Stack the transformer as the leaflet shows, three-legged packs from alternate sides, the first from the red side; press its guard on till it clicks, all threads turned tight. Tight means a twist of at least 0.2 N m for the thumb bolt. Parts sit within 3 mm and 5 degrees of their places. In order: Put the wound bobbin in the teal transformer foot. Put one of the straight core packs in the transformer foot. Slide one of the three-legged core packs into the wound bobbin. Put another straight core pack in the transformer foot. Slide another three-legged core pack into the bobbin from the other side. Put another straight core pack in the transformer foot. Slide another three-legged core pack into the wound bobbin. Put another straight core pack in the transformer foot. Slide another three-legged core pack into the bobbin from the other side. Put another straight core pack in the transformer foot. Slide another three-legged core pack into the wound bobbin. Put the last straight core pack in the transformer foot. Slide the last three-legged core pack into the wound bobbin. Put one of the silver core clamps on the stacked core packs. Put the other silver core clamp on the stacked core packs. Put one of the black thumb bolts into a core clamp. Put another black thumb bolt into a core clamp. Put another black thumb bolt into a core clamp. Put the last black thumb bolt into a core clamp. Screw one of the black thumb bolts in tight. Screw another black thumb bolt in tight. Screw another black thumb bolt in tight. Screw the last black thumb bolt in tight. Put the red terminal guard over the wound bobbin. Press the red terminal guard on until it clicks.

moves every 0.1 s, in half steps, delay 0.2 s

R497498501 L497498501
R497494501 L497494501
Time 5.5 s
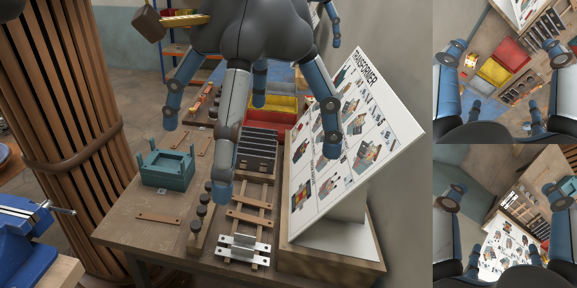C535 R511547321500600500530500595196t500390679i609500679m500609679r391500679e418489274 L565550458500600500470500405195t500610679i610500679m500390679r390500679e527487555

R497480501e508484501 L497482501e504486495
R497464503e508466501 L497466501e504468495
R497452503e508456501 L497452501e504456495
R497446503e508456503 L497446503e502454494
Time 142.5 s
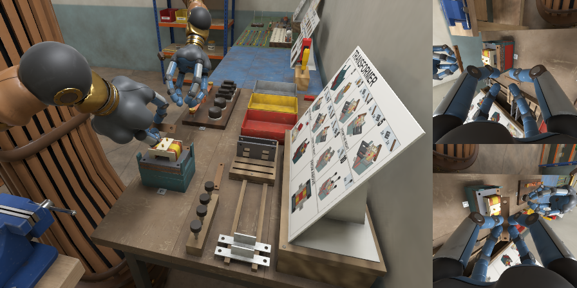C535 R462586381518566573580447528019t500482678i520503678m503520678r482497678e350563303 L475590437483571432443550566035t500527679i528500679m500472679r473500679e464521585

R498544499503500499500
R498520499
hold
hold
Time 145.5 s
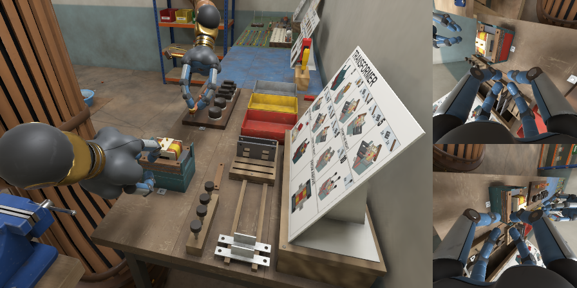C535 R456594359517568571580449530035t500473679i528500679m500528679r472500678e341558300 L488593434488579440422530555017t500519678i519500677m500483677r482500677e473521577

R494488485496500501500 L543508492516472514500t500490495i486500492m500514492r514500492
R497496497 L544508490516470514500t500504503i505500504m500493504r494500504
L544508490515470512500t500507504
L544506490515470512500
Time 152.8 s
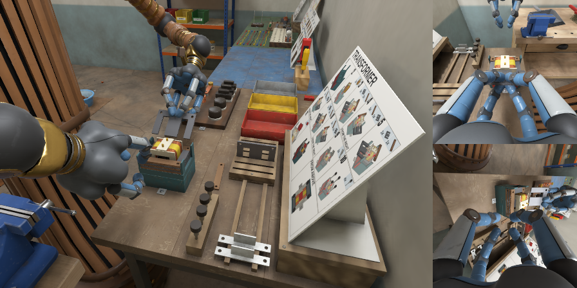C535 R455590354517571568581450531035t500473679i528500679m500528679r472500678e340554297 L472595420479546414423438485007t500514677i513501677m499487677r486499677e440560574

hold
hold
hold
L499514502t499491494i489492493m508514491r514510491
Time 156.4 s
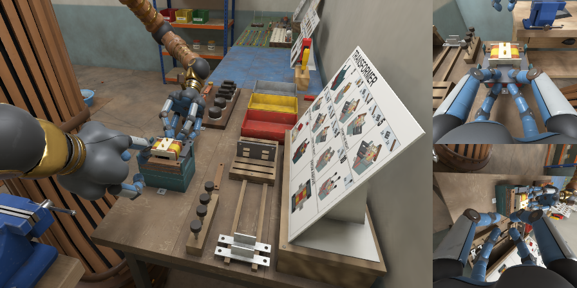C535 R455590354517571568581450531035t500473679i528500679m500528679r472500678e340554297 L470610416478547414423437485024t500522680i523498679m500479679r479500679e438566569

L499486497i499501500
L496496482
L491500471
L490502469
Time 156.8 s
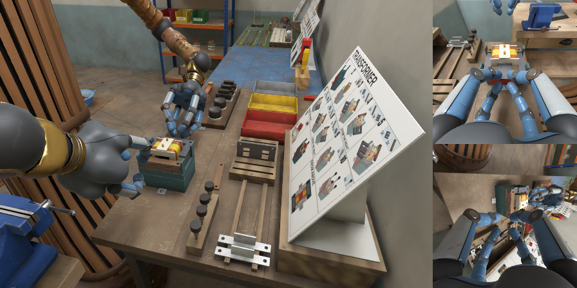C535 R455590355517571568581450531035t500473679i528500679m500528679r472500678e340554297 L471607418478547414423437485022t500520679i521499679m500479679r480500679e439564571

L490502473
L491502482
L495500490
Lr499499500
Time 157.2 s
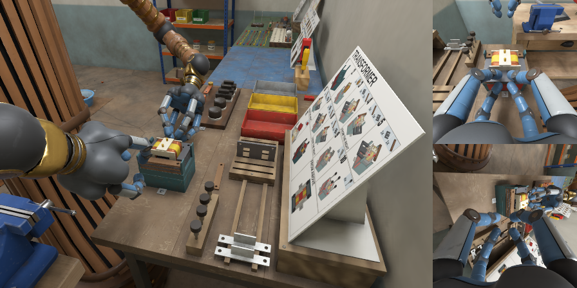C535 R455590355517571568581450531035t500473679i528500679m500528679r472500678e340554297 L470607412478547414423437486022t500520679i521500679m500479679r480500679e441567566

hold
L497500501
hold
hold
L502486520
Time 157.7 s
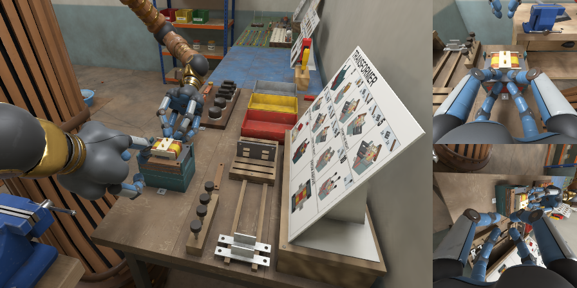C535 R455590355517571568581450531035t500473679i528500679m500528679r472500678e340554297 L469607410478547414423437485021t500520679i521500679m500479679r479500679e442567565

L511472536503500499500t500503500i503500500m500496501r497500500
L526462530512498496500t500509500i508500500m500491500r492500500
L538458511523498495500m500492500
L544462490531500496500
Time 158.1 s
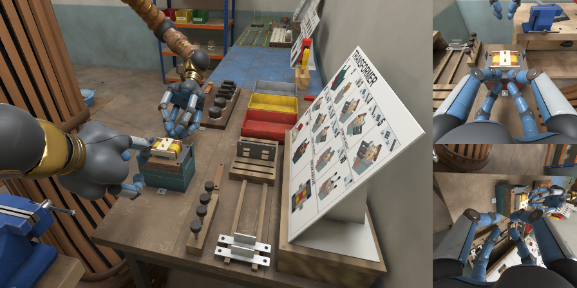C535 R455590354517571568581450531035t500473679i528500679m500528679r472500678e340554297 L471604415479549415423438484025t500522679i522500679m500478679r478500679e441565568

L546470472534500495500
L547480463532498492500e613454436
L546488465533498490500
L543494466533498490500
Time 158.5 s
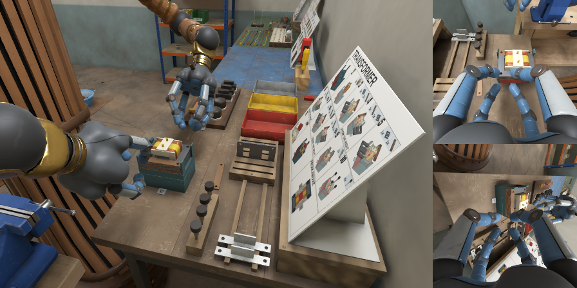C535 R455590354517571568581450531035t500473679i528500679m500528679r472500678e340554297 L483597411482570431421448468039t500529679i529500679m500471679r471500679e467553560

L541504468533496490500
L535516472533496490500
L529528476533498490500
L524538479533498490500e558462412
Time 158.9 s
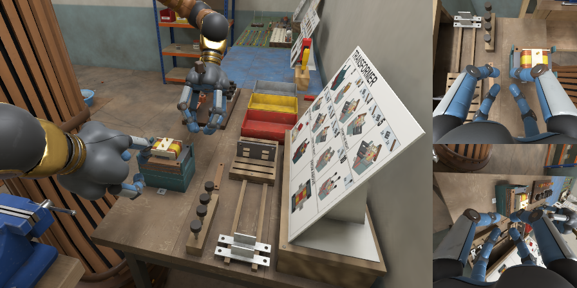C535 R455590355517571568581450531035t500473679i528500679m500528679r472500678e340554297 L492598405487585449419461456039t500529679i529500679m500471679r471500679e483545547

L519548481533496490500e551466410
L516552484533496490500e541472406
L516552484533498490500
L518550485532498492500
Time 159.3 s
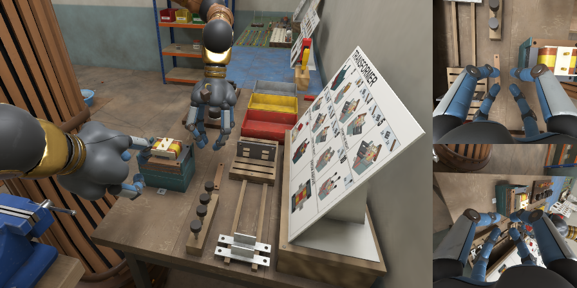C535 R455590354517571568581450531035t500473679i528500679m500528679r472500678e340554297 L497608401493596472418478447039t500529679i529500679m500471679r471500679e496537527

L515546486530498492500
L510534491523498493500
L504520495515498494500
L502508501
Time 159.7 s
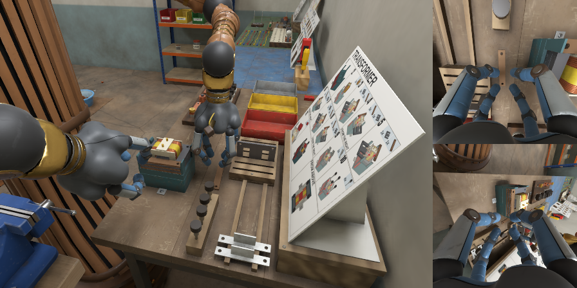C535 R455590354517571568581450531035t500473679i528500679m500528679r472500678e340554297 L501619398498600495418496443039t500529679i529500679m500471679r471500679e502534507

hold
hold
hold
hold
